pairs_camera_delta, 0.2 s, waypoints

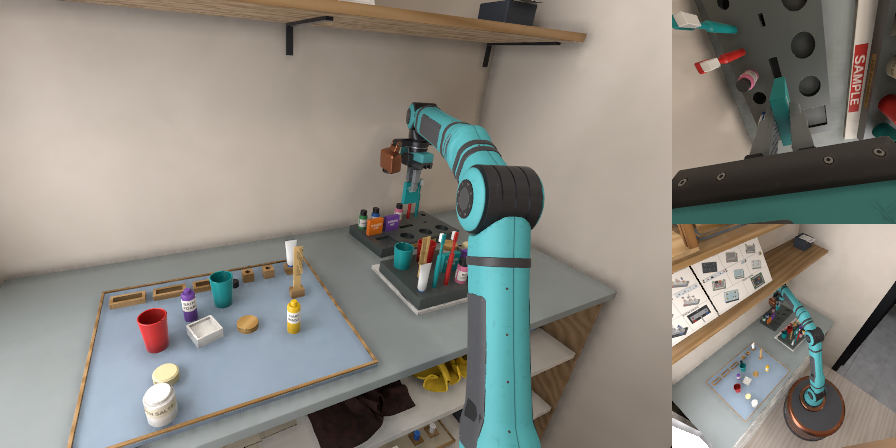R 252 -126 1182, -6 91 42, 48 39 -79, 14. Camera 557, 5 -91 -42

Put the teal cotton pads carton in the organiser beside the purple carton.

position x=+5 y=+39 z=+37 rotation rx=+0.5 ry=-0.7 rz=-0.8 grip=-2
